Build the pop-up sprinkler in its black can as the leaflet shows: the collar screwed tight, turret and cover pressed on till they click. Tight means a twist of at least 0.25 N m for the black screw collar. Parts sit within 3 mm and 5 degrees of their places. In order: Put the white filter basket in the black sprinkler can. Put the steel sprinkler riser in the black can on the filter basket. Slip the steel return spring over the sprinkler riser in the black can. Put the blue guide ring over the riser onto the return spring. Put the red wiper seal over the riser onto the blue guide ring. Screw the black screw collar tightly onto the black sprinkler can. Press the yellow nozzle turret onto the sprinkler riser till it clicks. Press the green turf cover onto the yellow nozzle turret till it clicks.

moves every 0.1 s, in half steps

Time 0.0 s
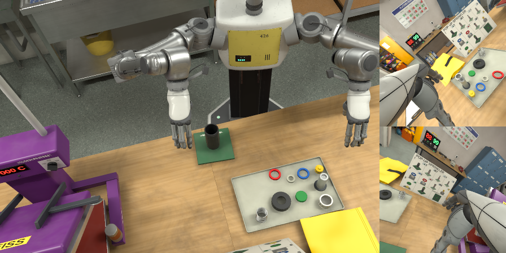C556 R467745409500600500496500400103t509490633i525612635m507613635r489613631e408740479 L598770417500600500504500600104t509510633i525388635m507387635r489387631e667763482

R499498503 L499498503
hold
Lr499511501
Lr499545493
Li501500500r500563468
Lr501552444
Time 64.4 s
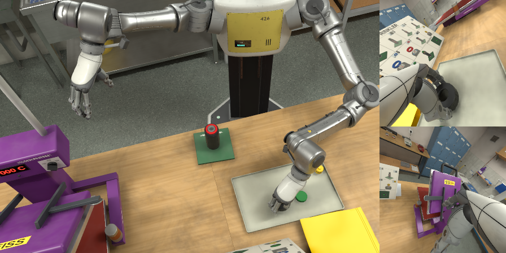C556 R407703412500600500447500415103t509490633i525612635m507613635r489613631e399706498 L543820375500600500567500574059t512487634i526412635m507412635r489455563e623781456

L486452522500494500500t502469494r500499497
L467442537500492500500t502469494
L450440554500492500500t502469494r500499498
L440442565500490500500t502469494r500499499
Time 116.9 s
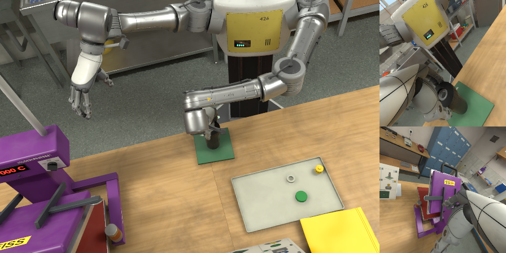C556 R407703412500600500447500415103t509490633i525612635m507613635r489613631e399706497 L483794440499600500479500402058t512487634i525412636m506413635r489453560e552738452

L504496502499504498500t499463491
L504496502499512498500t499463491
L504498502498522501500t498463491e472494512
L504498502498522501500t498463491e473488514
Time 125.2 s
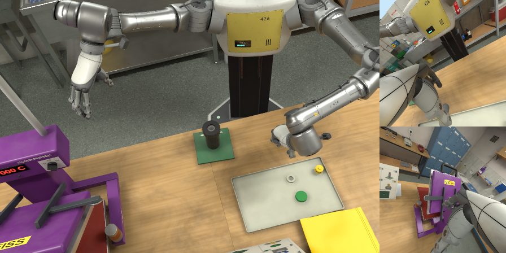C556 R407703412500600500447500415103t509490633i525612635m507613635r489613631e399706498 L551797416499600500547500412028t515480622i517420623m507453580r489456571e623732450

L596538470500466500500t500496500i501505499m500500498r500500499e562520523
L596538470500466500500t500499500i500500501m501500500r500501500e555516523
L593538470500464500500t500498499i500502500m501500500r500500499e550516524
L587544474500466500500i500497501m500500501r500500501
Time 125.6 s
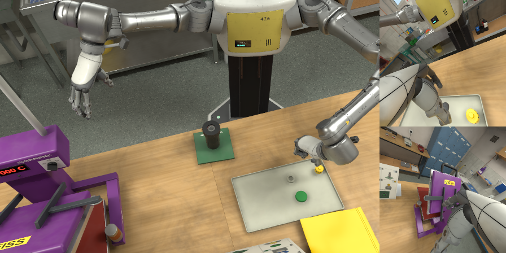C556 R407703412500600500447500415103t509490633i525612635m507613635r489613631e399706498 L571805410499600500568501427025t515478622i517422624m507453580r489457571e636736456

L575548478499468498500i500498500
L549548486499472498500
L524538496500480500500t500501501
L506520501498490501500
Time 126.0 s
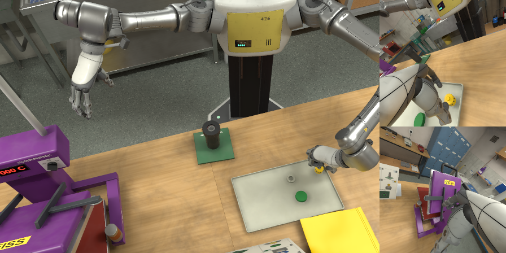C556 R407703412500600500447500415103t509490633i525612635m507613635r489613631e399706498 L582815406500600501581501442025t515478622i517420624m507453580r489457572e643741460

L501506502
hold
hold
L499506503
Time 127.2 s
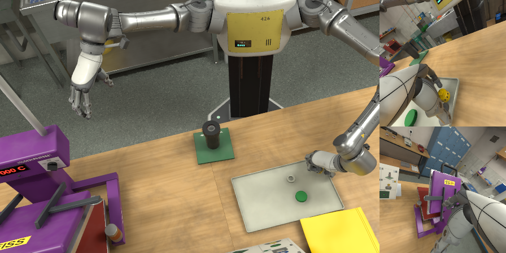C556 R407703412500600500447500415103t509490633i525612635m507613635r489613631e399706498 L582823406499600500582500443026t515479623i517420624m507453580r489457572e642744459

hold
hold
L501500502
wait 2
L499498503
hold
Lt500498500i500502500
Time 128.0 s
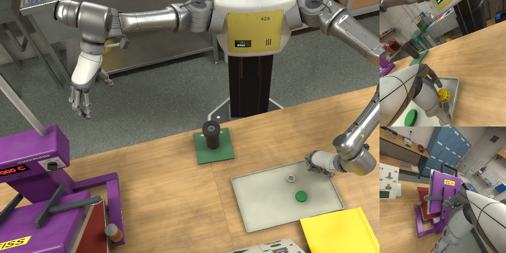C556 R407703412500600500447500415103t509490633i525612635m507613635r489613631e399706498 L582824406499600500582500443026t515479623i517420624m507453580r489457572e642744459

Lt501495500i500505500
Li500505500
Lt501495500i501505500
Lt501495500i501505500
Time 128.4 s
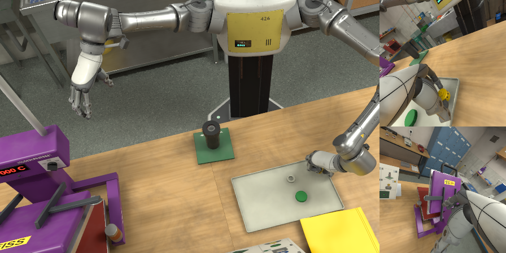C556 R407703412500600500447500415103t509490633i525612635m507613635r489613631e399706498 L582824406499600500582500443017t516473623i518426624m507453580r489457572e642744459

Lt501495500i501505500
Lt501495500i500505500
Lt500498499i500502499r500500499
Lt500495498i500505498m500500498r500500497
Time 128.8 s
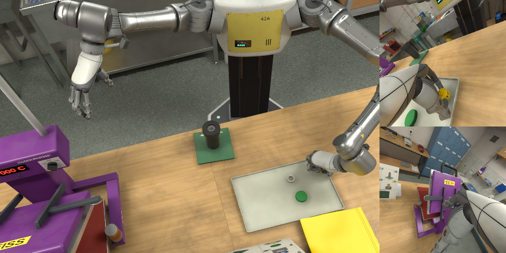C556 R407703412500600500447500415103t509490633i525612635m507613635r489613631e399706498 L582823406499600500582500443014t516471623i518428624m507453580r489457571e642744459

Lt500493498i501507497m500500496
Lt500493498r500500497
Lt500492498i501507497m500500497r500500497
L501496502t500493498m500500497r500500497
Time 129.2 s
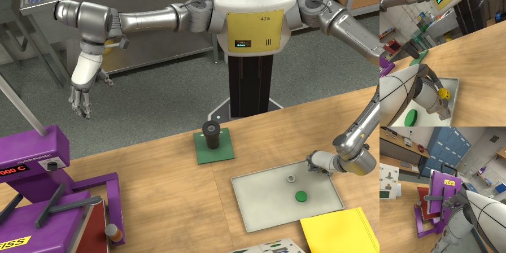C556 R407703412500600500447500415103t509490633i525612635m507613635r489613631e399706498 L582824406499600500582500443013t516470622i518429623m507453576r489456568e642744459

L501486502t500493499i501507498m500500497r500500497
L498474504t500493498m500500497r500500497
L482458510500498500500t500493498m500500497r500499497
L461446517500494500500
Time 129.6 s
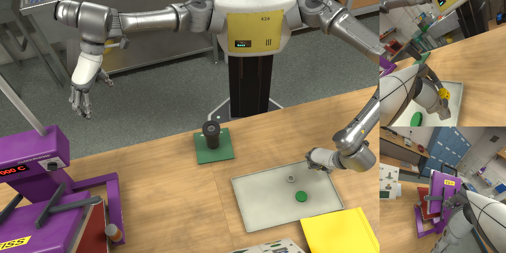C556 R407703412500600500447500415103t509490633i525612635m507613635r489613631e399706498 L579817407499600500583500444013t516470622i518429624m507453571r489456563e643742459

L437442524500492500500t500493498m500500497r500499498e487462495
L417444531500492500500
L407446535500490500500t500493498m500499498r500499498
L406450536500490500500t500493498m500499498
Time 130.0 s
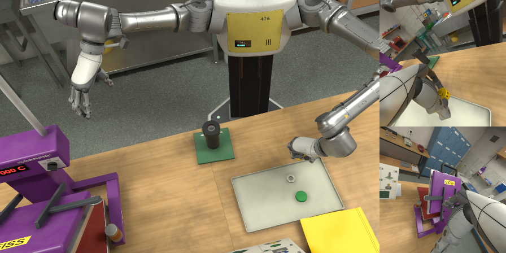C556 R407703412500600500447500415103t509490633i525612635m507613635r489613631e399706498 L562806413500600499586499450013t516470622i518429624m507452569r489455561e640734458

L407452535501490502500t500493499m500499499r499499499e464470483
L407452535501492502500t500493499r499499499e459468482
L406454536501492502500t500493498e454468483
L403456535501490502500t500493498e451472482
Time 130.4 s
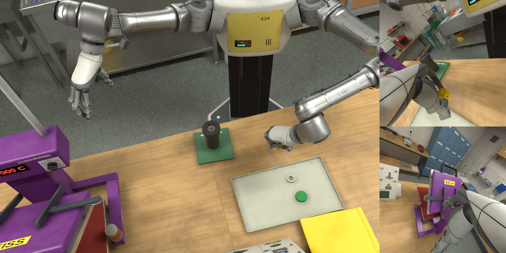C556 R407703412500600500447500415103t509490633i525612635m507613635r489613631e399706498 L544797419501600500589500454013t516470622i518429624m507452568r488454560e632726455

L403458535499490503500t500493498e446472481
L405460534498490501500t500493498e443470484
L404466537498490501500t500493498e435470484
L401468536499492503500t500493498e431472484
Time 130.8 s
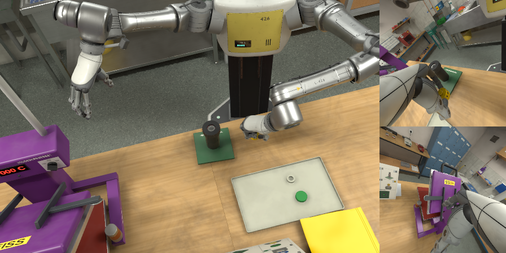C556 R407703412500600500447500415103t509490633i525612635m507613635r489613631e399706498 L520789427501600500592499462013t516470622i518429624m507452568r488454560e620719452

L400472538499492503500t500493498e425472486
L400474538499490503500t500493498e422474488
L400478538498490501500t500493499e417474492
L401480536498490501500t500493499e415476496
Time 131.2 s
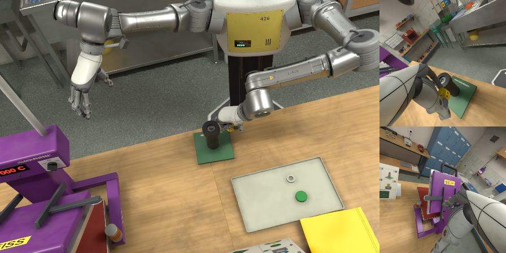C556 R407703412500600500447500415103t509490633i525612635m507613635r489613631e399706498 L498784434501600500595499468013t516470622i518429624m507452568r488454560e604712450

L406486536499490503500t499493498e417480499
L417496531499492503500t500493498e423484502
L446510520499492503500t499493498
L474518511t499493498
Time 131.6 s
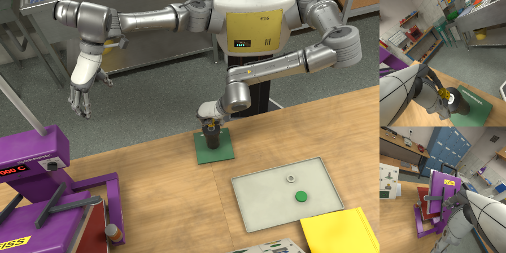C556 R406703412500600500447500415103t509490633i525612635m507613635r489613631e399706498 L483784440500600500596500474013t516470622i518429624m507452568r488454560e588707451

L495514503t499493498
L502506503498498501500t499493498
L504500502t499493498
Lt499493499i501508497
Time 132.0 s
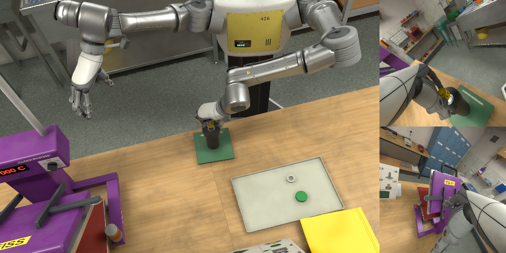C556 R407703412500600500447500415103t509490633i525612635m507613635r489613631e399706498 L483786440500600500597500475013t516470622i518429624m507452568r488454560e587707451

L501498502t499493499
L503504501501500502500t499493498
L504510499501500504500t499493498i501507497
L504512499t499493498
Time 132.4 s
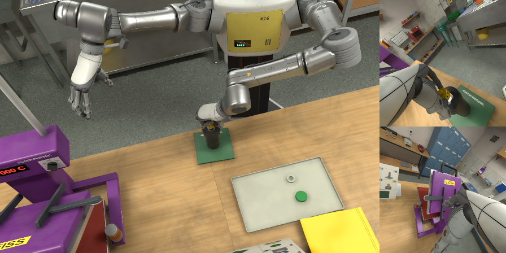C556 R407703412500600500447500415103t509490633i525612635m507613635r489613631e399706498 L483787439498600500597502474013t516470622i518429623m507452568r488454560e588708450

L504512502t499493498
L502510503t499493498
L502508503t499493498
L502508503t499493498
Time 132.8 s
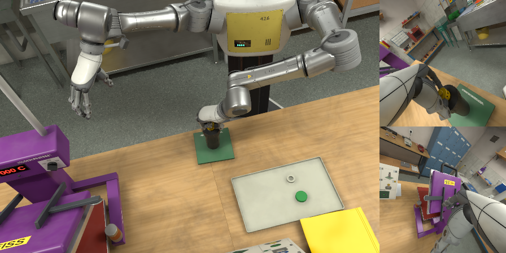C556 R407703412500600500447500415103t509490633i525612635m507613635r489613631e399706498 L483790439498600500597502475013t516470622i518430623m507452568r488454560e588710450

L502508503t499493499
L502508503t499493499
L502508503t499492498
L501506502t499492498i501506498
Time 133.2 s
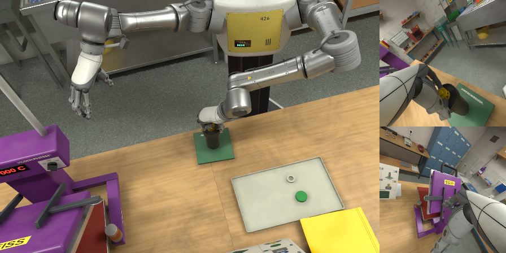C556 R407703412500600500447500415103t509490633i525612635m507613635r489613631e399706498 L483791439498600500597502475013t516470622i518430623m507452568r488454560e588711450

L501506502t499492498
Lt499492498
Lt499493499
Lt499493499
Lt499493499
Lt499493499
L502500503t499492499
L502496503t499492499
L501494502t499492499
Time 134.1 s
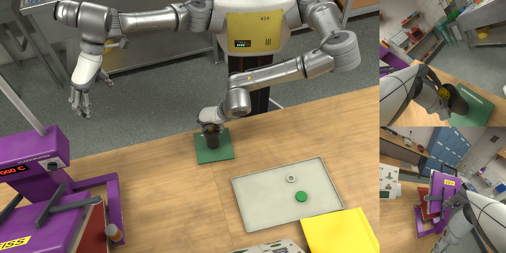C556 R407703412500600500447500415103t509490633i525612635m507613635r489613631e399706498 L483792439498600500597502474014t516471622i518430623m507452568r488454560e587711450

L501492502t499492498
Lt499492498
L502494503500500500500t499492498
Lt499492498
Lt499492498
Lt500494498i501505498
Lt500498499i500502499
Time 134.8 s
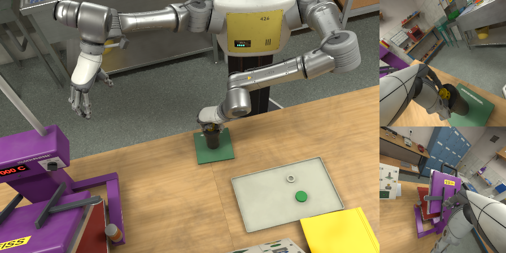C556 R407703412500600500447500415103t509490633i525612635m507613635r489613631e399706498 L483791439498600500597502474014t516471623i518429623m507452568r488454560e588711450

L501494502t500501500i500499500
hold
Lt500501500i500499500
Li500499500
Lt500503500i500497500
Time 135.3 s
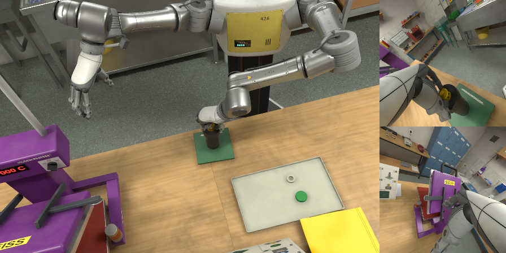C556 R407703412500600500447500415103t509490633i525612635m507613635r489613631e399706498 L483791439498600500597502474017t516473623i518428623m507452568r488454560e588711450

Lt499506500i499494500m500501504r500501503
Lt499509499i499491500m500501507r500501505
Lt499508501i499491501m500502508r500501507
Lm500500507r501501506
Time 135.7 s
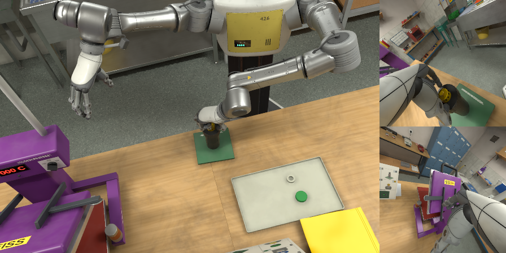C556 R407703412500600500447500415103t509490633i525612635m507613635r489613631e399706498 L483791439498600500597502474029t514481622i517419624m507453575r488455565e588711450

Lm500500505r501501505
Lr501501504
hold
Lm500500501
hold
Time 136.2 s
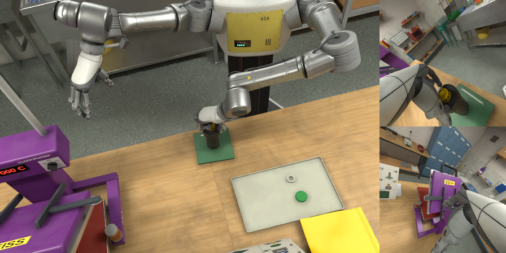C556 R407703412500600500447500415103t509490633i525612635m507613635r489613631e399706498 L483791439498600500597502474032t514483624i517416624m507453580r490456571e588711450

L504494502
L504478502e499494503
L509460499e505490504
L526446485e527492503
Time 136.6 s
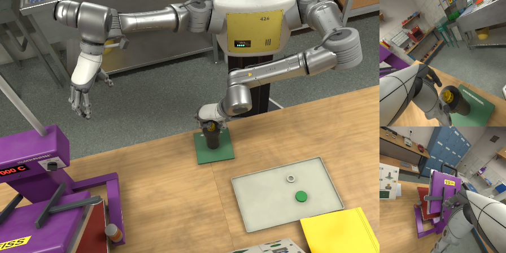C556 R407703412500600500447500415103t509490633i525612635m507613635r489613631e399706498 L484785439498600500597502474032t514483624i517416624m507453580r490456571e589708450

L549444469e544500501
L570464454e557516498
L582490443e559530494
L585510439e556538493
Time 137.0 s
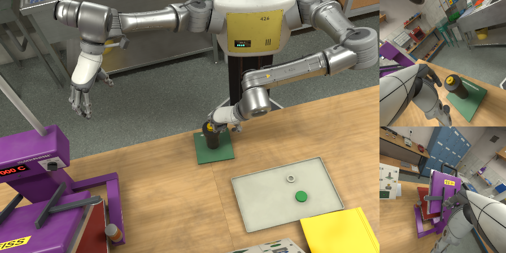C556 R407703412500600500447500415103t509490633i525612635m507613635r489613631e399706497 L498780428498600500597502475032t514483624i517416624m507453580r490456571e601710451

L583520441e549540493
L582530443e544542494
L581534444e540544494
L581538444e533544495
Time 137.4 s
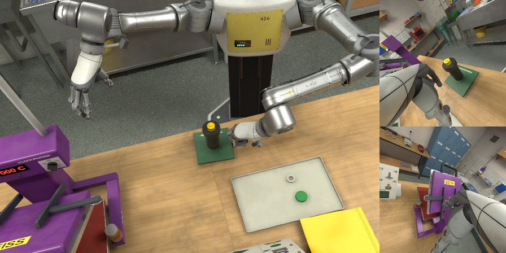C556 R407703412500600500447500415103t509490633i525612635m507613635r489613631e399706498 L515786415498600500597502474032t514483624i517416624m507453580r490456571e612718450

L581540444501500497500
L579542446
L577542447499500498500
L577542447
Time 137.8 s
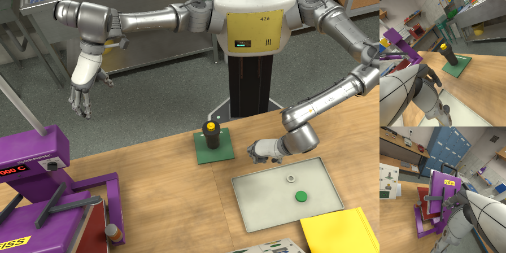C556 R407703412500600500447500415103t509490633i525612635m507613635r489613631e399706498 L532795403499600500597501474032t514483624i517416624m507453580r490456571e619727450

L579544446e509538496
L577546447499500498500e501536494
L575544446
L575546446
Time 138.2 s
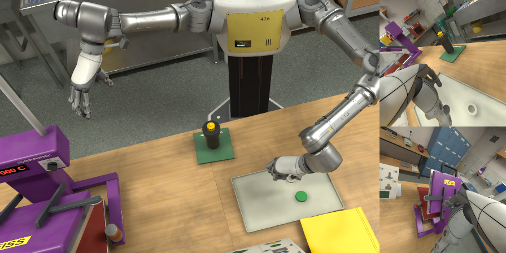C556 R407703412500600500447500415103t509490633i525612635m507613635r489613631e399706498 L548805391499600500597501474032t514483624i517416624m507453580r490456571e622735450

L576546448
L569550452
L558554460
L537548477e472534490
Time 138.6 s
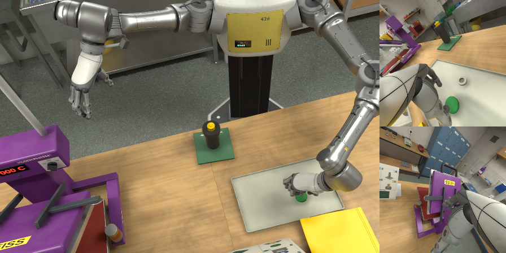C556 R407703412500600500447500415103t509490633i525612635m507613635r489613631e399706498 L561817381499600501597501474032t514483624i517416624m507453580r490456571e620746448

L518538490
L506520498
L502506503499500498500
hold
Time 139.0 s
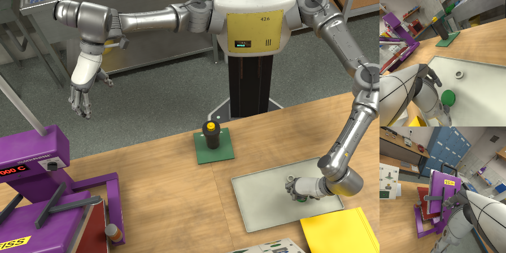C556 R407703412500600500447500415103t509490633i525612635m507613635r489613631e399706498 L562821380500600500597500474032t514483624i517416624m507453580r490456571e618749448

hold
L501508504
L501518504
L501522504
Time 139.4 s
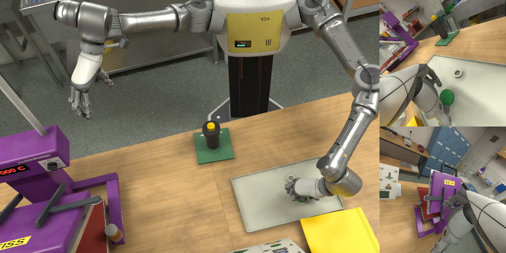C556 R407703412500600500447500415103t509490633i525612635m507613635r489613631e399706498 L562823380500600500597500474032t514483624i517416624m507453580r490456571e618750448

L502520503
L502516503
L502510503
L502504503
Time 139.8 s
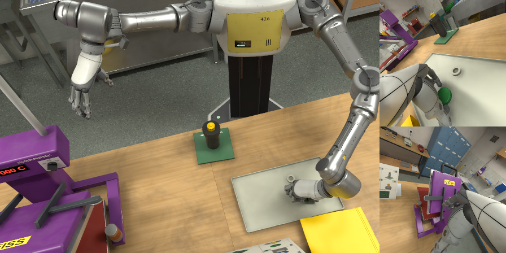C556 R407703412500600500447500415103t509490633i525612635m507613635r489613631e399706498 L562826380500600500597500474032t514483623i517416624m507453580r490456571e617752448

L502504503
Lt500499500
Li499500501
Lt501498499i500502499
Lt501495499i500505499
hold
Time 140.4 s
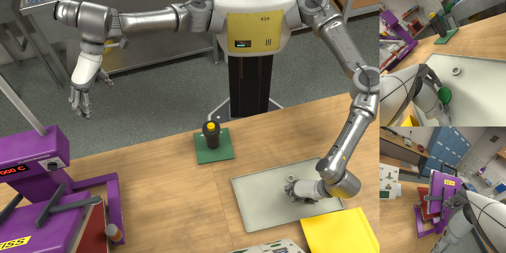C556 R407703412500600500447500415103t509490633i525612635m507613635r489613631e399706498 L562826380500600500597500474031t514482623i516417624m507453580r490456571e617752448

Lt501496500i501505500
Li500505500
hold
Lt499503500i500500501
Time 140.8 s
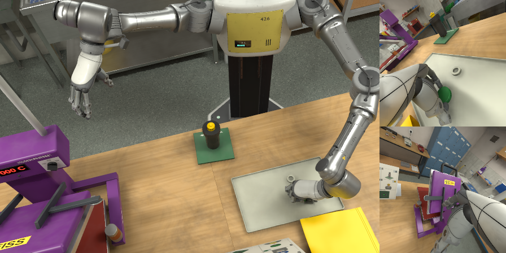C556 R407703412500600500447500415103t509490633i525612635m507613635r489613631e399706498 L562827380500600500597500474024t515478622i517423623m507453580r490456571e617752448

Lt499500500i500502500m500500499r500500499
Lt500497500i501504499m500500496r500500497
Lt500495499i501506499
L502498503t500495499m500500496r499500497
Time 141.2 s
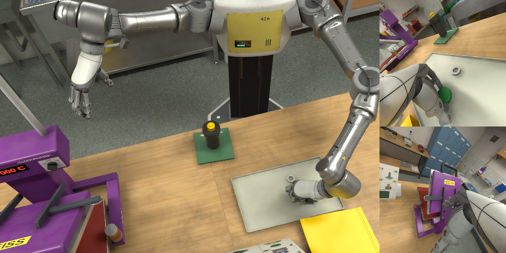C556 R407703412500600500447500415103t509490633i525612635m507613635r489613631e399706498 L562827380500600500597500474023t515479622i518425623m507453577r490456568e617752448

L501490504t500495499m500500497r499500497
L499476506t500494499i500505499m500500497r500500497
L489458515m500500497r500499497
L474444525m500500497r500499497e510462500
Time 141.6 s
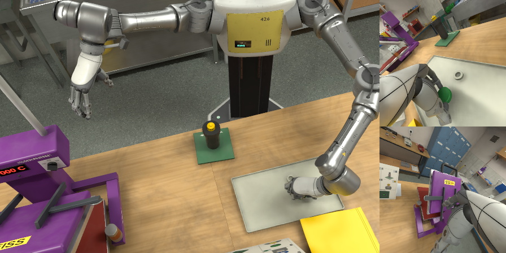C556 R407703412500600500447500415103t509490633i525612635m507613635r489613631e399706498 L560821382500600500597500474023t515478622i517425624m507453573r489455564e619750448

L452438540e507452503
L436440551t500495499m500499498r500499498
L426444558
L426444558
